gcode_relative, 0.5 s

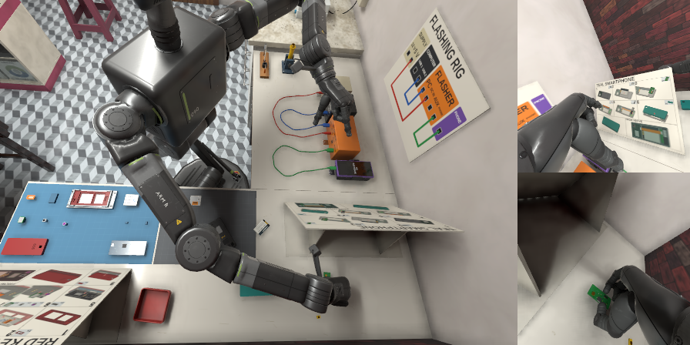R 685 -226 8, -1 0 -100, 86 50 -1, 9, tips 18 30 107, 18 63 108, 6 44 65, -10 41 58, -22 41 52. L 450 139 265, 33 -41 -85, -86 24 -45, 72, tips 15 12 123, 16 -105 124, 6 -43 75, -10 -40 66, -21 -39 60. Base. Camera 422 -365 825, -14 41 -90, 87 49 9

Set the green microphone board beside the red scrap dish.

T1 G91 G1 X-0.2 Y0.3 Z11.5 A0.0 B0.0 C0.0 S0.0
T2 G91 G1 X-0.3 Y-0.1 Z0.1 A0.0 B0.0 C0.0 S71.6
